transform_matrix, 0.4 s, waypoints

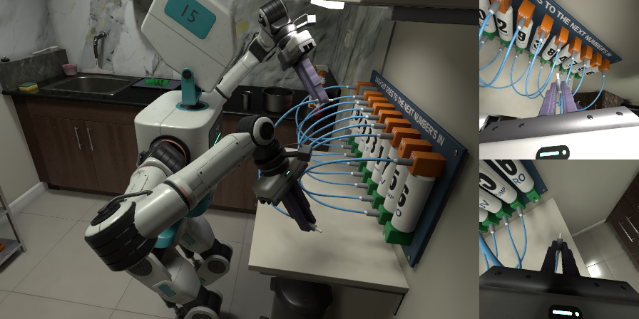R 424 -306 128, 52 5 -85, -49 -81 -34, 13. L 441 -42 346, 58 -31 -76, 31 -77 55, 13. Base. Camera 326 -859 582, -10 87 -48, 99 14 4
right matrix: 0.704 -0.486 0.518 0.424 -0.591 -0.805 0.048 -0.306 0.394 -0.340 -0.854 0.128; gripper: 0.013
left matrix: 0.754 0.314 0.577 0.441 0.556 -0.773 -0.306 -0.042 0.350 0.552 -0.757 0.346; gripper: 0.013
base: 0.000 0.000 0.000

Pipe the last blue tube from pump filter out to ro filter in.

right matrix: 0.849 -0.159 0.504 0.482 -0.401 -0.814 0.420 -0.300 0.344 -0.559 -0.755 0.125; gripper: 0.000
left matrix: 0.861 0.088 0.501 0.489 0.418 -0.685 -0.597 -0.178 0.291 0.723 -0.626 0.334; gripper: 0.000
